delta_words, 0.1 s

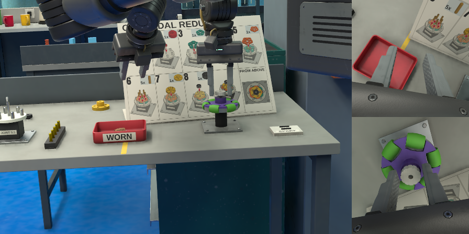R 100 288 1322, 0 100 0, -100 0 8, 33. L -113 227 1283, -24 75 61, 93 0 36, 38. Base. Camera 1236, -1 26 97, 100 4 0

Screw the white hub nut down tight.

R right 0 close 17 L right 0 B500500500
